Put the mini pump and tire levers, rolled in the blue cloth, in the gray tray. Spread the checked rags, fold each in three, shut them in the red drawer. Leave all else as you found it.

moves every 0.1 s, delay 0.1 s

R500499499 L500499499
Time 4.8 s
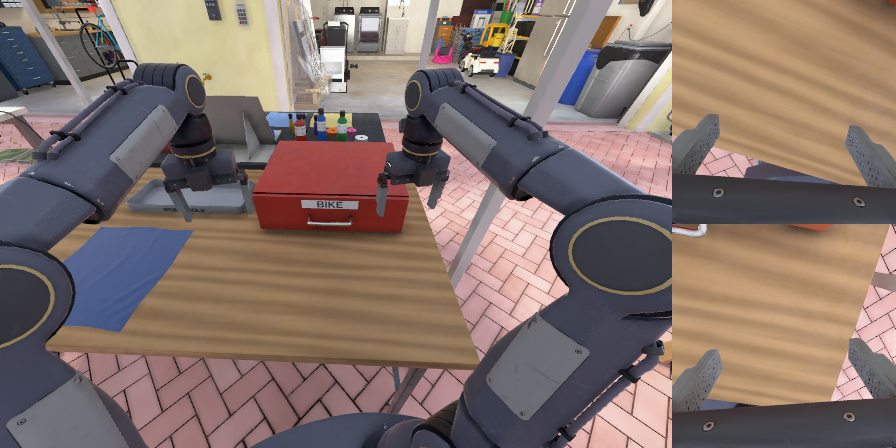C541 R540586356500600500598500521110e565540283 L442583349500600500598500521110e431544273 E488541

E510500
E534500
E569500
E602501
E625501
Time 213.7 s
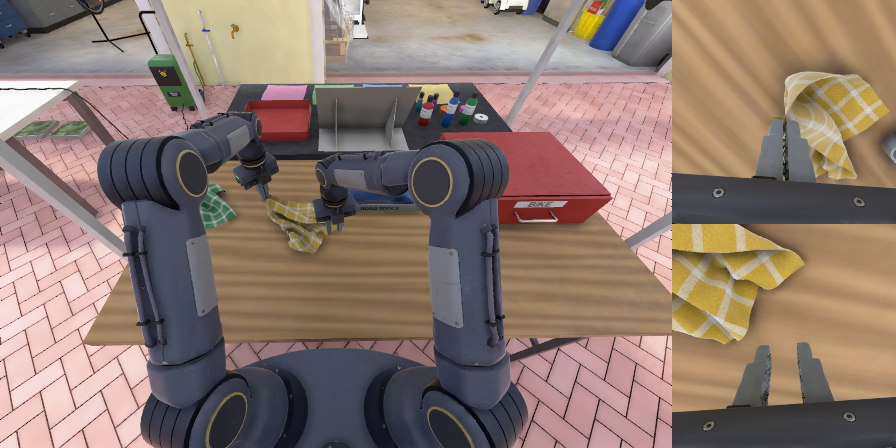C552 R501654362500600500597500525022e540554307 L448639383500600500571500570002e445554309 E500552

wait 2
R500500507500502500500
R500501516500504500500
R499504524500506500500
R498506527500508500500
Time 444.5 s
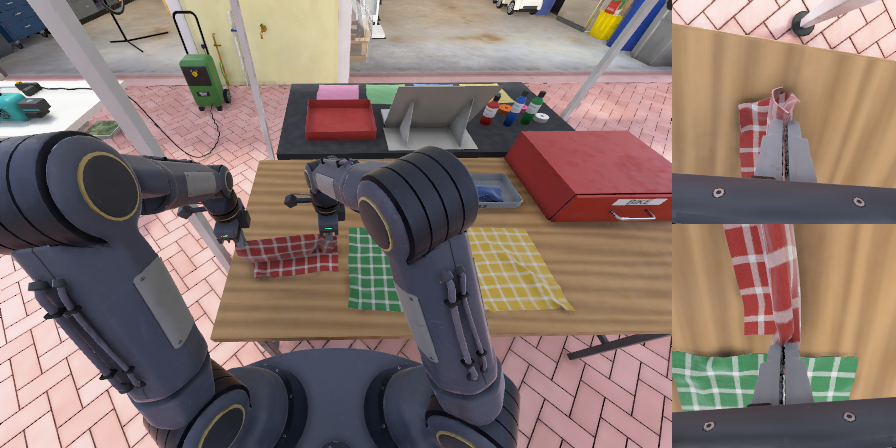C552 R497646351503600501492499600002e521546289 L436646346497600501492499600002e442538285 E500552

R501479492500500495500 L501479492499499505500
R502480492500500496500 L501480491499499505500
R502480492500500496500 L500480492499500504500
R502481491499500497500 L500480491499500503500
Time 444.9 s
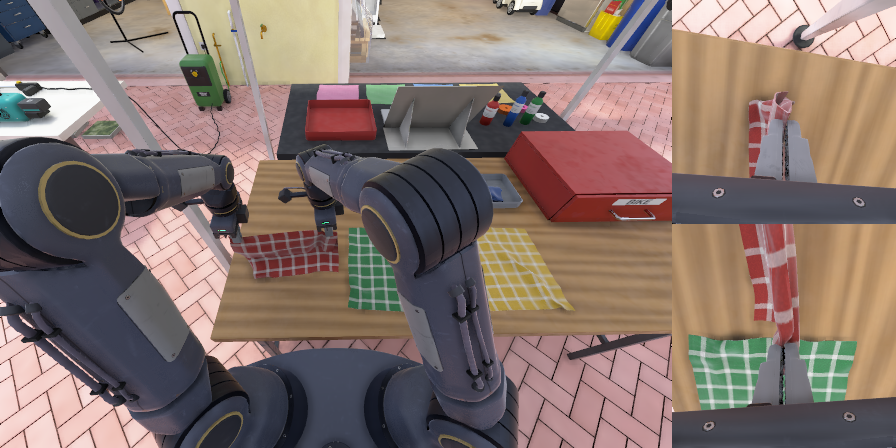C552 R498638349509600501492500600002e521544285 L436638344491600500492499600002e443535279 E500552

R501481490 L501481490
R502482490500500499500e502494488 L502482490
R502482489 L502482489500500501500
R502482487 L501482487
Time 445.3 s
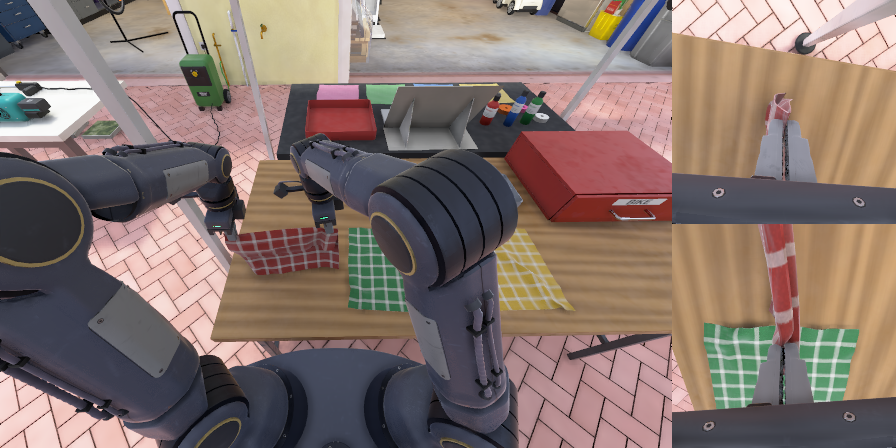C552 R498630345511599500492501600002e523541280 L436630340489599500492499600002e440534272 E500552

R503483487 L501483486
R502486489 L501486489
R502490492 L501490492
hold
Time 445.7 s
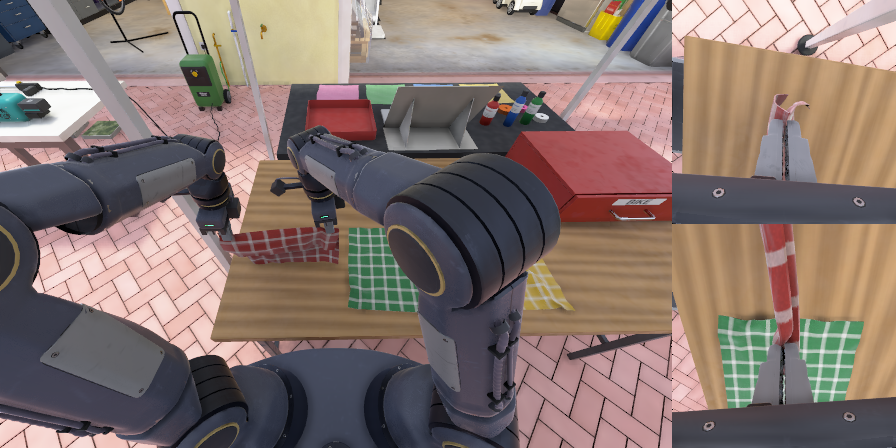C552 R498624341512599500491501600002e526538275 L436624336488599500492499600002e435533265 E500552

L501498498
hold
R501499499
hold
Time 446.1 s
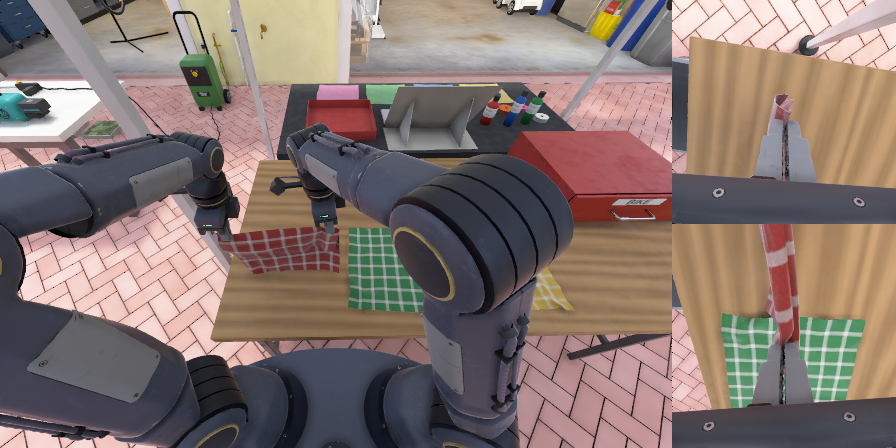C552 R498623340512599500491501600002e526538275 L436623335488599500492499600002e435533264 E500552

hold
hold
hold
hold
